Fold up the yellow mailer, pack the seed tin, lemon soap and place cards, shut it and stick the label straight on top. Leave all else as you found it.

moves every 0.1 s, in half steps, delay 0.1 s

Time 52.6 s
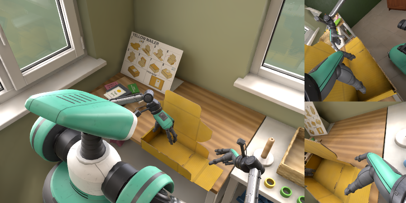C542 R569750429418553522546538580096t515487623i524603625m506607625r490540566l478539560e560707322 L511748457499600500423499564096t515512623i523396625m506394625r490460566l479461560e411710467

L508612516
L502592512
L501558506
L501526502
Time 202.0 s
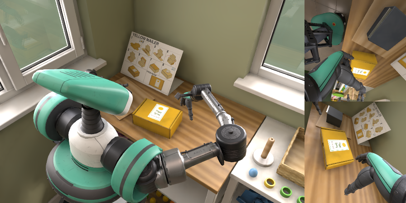C542 R539724481502600491472509596096t515488623i521606624m504607625r487607622l472604602e561663380 L458727513592531525521408533071t515512623i515395624m506457574r490460566l479461560e389741452

hold
hold
hold
hold
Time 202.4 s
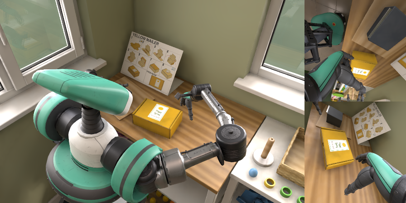C542 R539724481502600491472509596096t515488623i521606624m504607625r487607622l472604602e561663380 L458727513592531525521408533071t515512623i515395624m506457574r490460566l479461560e389741452

hold
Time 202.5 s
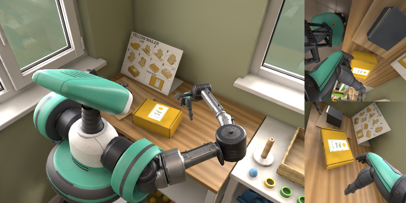C542 R539724481502600491472509596096t515488623i521606624m504607625r487607622l472604602e561663380 L458727513592531525521408533071t515512623i515395624m506457574r490460566l479461560e389741452

hold
hold
hold
hold
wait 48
done
